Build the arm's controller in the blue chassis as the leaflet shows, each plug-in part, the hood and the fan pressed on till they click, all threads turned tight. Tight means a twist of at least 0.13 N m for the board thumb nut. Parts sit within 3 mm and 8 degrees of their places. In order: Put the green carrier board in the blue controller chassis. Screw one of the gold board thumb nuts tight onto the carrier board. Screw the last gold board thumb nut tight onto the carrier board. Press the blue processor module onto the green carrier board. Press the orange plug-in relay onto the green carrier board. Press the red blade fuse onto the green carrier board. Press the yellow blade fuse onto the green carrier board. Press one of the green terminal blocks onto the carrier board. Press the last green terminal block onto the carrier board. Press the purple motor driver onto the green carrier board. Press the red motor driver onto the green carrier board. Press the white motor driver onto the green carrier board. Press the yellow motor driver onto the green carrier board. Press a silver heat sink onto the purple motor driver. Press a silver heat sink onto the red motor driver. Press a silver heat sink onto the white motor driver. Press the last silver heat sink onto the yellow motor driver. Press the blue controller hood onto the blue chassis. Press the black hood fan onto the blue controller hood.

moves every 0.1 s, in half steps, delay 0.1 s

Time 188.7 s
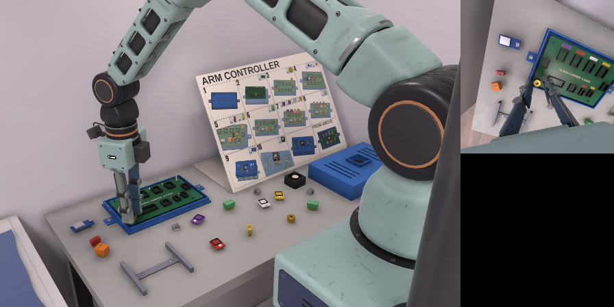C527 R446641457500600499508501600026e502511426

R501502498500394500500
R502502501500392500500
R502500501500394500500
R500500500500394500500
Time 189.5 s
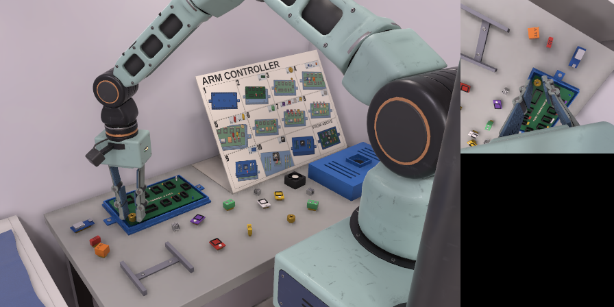C527 R446641457500600500400500503026e512517436

R500500500500392500500
R500500500500394500500
R502500501501392498500e522522519
R500502500500418500500
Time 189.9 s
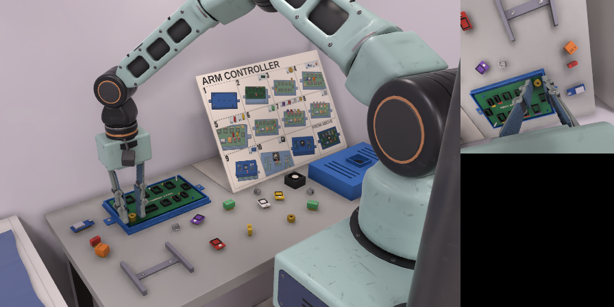C527 R446641457500600499429500429026e516521440

R500500500500460500500
hold
R500500500
R500500500500500500474
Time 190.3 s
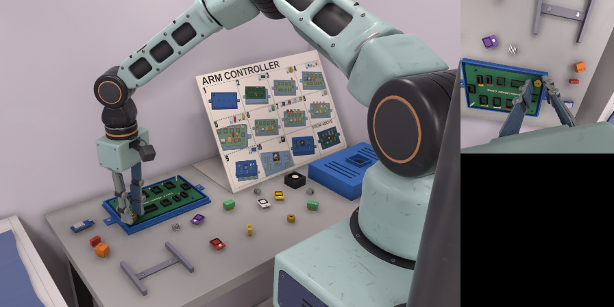C527 R446641457500600500452500412026e517522441

hold
R500500500
hold
hold
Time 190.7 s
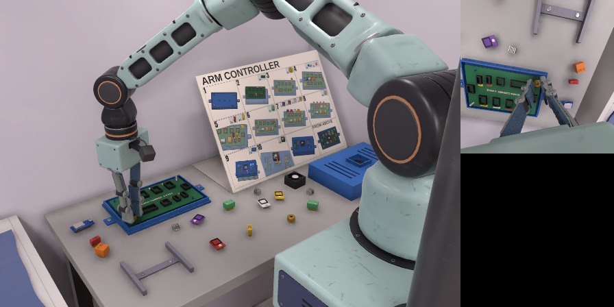C527 R446641457500600500452500412017e517522441

hold
R501500503500526500500
R501500503500570500500
R501500503500600500500
